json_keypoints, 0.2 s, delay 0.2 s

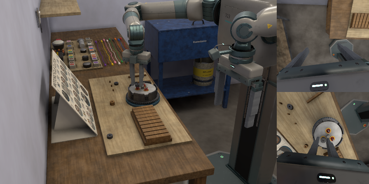R 493 -241 907, 0 0 -100, -68 74 0, 32. L 455 391 1080, 0 0 -100, 0 -100 0, 128. Base. Camera 1021 976 1552, -36 -81 -46, -91 41 -2
{"right": {"points": [493.1, -241.1, 1027.1, 510.6, -260.5, 907.1, 475.4, -222.0, 907.1]}, "left": {"points": [455.5, 391.4, 1200.2, 455.4, 317.3, 1080.3, 455.3, 465.3, 1080.2]}, "base": [0.0, 0.0, 0.000]}

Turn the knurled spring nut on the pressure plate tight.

{"right": {"points": [492.5, -240.4, 1027.5, 494.0, -251.5, 907.6, 490.4, -231.6, 907.4]}, "left": {"points": [455.0, 391.5, 1200.3, 455.1, 317.5, 1080.3, 454.9, 465.5, 1080.2]}, "base": [0.0, 0.1, 0.000]}
